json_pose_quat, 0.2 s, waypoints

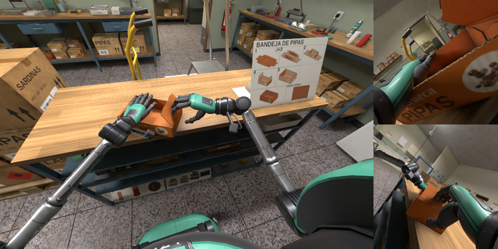R 480 -105 937, 28 62 -73, 29 67 68, 57, tips 15 10 124, 21 82 126, 4 82 125, -12 84 122, -28 87 109. L 584 34 859, 49 -20 -85, -78 34 -53, 30, tips 56 -104 74, 27 -144 97, 4 -153 102, -18 -145 97, -40 -123 86. Base. Camera 130 -22 1298, 63 -19 -75, -26 -96 3
{"right": {"position": [0.480, -0.105, 0.937], "rotation": [0.077, 0.190, 0.911, 0.359], "gripper": 0.057, "thumb": [0.015, 0.010, 0.124], "index": [0.021, 0.082, 0.126], "middle": [0.004, 0.082, 0.125], "ring": [-0.012, 0.084, 0.122], "little": [-0.028, 0.087, 0.109]}, "left": {"position": [0.584, 0.034, 0.859], "rotation": [0.154, -0.530, 0.803, -0.226], "gripper": 0.030, "thumb": [0.056, -0.104, 0.074], "index": [0.027, -0.144, 0.097], "middle": [0.004, -0.153, 0.102], "ring": [-0.018, -0.145, 0.097], "little": [-0.040, -0.123, 0.086]}, "base": [0.000, 0.000, 0.000]}

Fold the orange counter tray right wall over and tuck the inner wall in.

{"right": {"position": [0.494, -0.078, 0.929], "rotation": [0.050, 0.198, 0.951, 0.233], "gripper": 0.059, "index": [0.021, 0.084, 0.126], "middle": [0.003, 0.085, 0.125]}, "left": {"position": [0.584, 0.034, 0.852], "rotation": [0.153, -0.531, 0.803, -0.225], "gripper": 0.028, "thumb": [0.055, -0.104, 0.074], "index": [0.027, -0.141, 0.099], "middle": [0.004, -0.153, 0.103], "ring": [-0.018, -0.143, 0.100]}}
